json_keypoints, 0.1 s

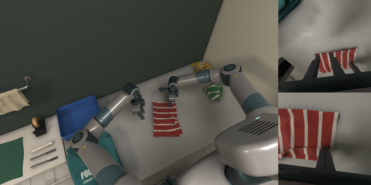R 646 -234 15, 0 1 -100, 86 -50 0, 0. L 571 32 173, -10 -19 -98, 89 -45 0, 37. Base. Camera 73 249 1119, 56 -23 -79, -42 -91 -4
{"right": {"points": [646.0, -235.1, 135.3, 637.0, -229.4, 15.4, 654.3, -239.5, 15.3]}, "left": {"points": [582.6, 55.4, 290.2, 596.3, 19.1, 173.1, 545.3, 45.0, 173.1]}, "base": [0.0, 0.0, 0.000]}

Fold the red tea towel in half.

{"right": {"points": [647.5, -235.7, 134.1, 636.7, -228.8, 14.2, 658.1, -241.2, 14.1]}, "left": {"points": [582.8, 55.3, 290.2, 596.4, 19.0, 173.1, 545.5, 44.9, 173.1]}}
